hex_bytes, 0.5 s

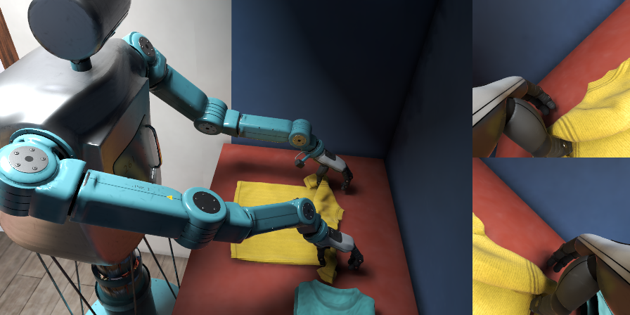R 277 857 618, 10 99 -2, 98 -11 -15, 57, tips 15 11 124, 21 83 126, 4 83 126. L 323 856 915, 11 99 -2, -98 11 15, 56, tips 15 -12 125, 21 -82 125, 4 -83 126. Base. Camera 886, 1 63 78, 100 -1 0

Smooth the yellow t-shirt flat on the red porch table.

7F67BE6DA80F7FF8015BA80080080080180D8007FF80D8007FC8476D18008008005AD7FF8138008007F28008007F1800800800800
